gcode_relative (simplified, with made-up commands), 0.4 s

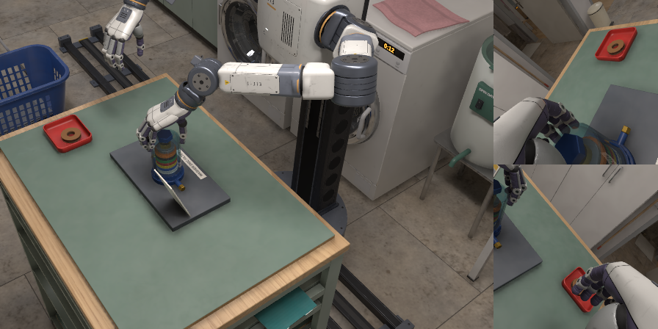R 548 -124 1115, 0 1 -100, 94 34 0, 66, tips 15 6 124, 21 87 125, 4 88 126, -12 88 122, -28 90 109. L 605 155 1057, 0 1 -100, -85 52 1, 67, tips 16 -8 125, 21 -89 125, 4 -90 125, -12 -84 121, -27 -83 111. Base. Camera 1100 1122 2024, -44 -57 -70, -81 59 3

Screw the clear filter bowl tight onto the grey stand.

T1 G91 G1 X0.0 Y0.0 Z0.0 A0.0 B0.0 C0.0 S66.0
T2 G91 G1 X-0.4 Y1.5 Z-1.1 A0.2 B0.1 C-35.5 S51.6
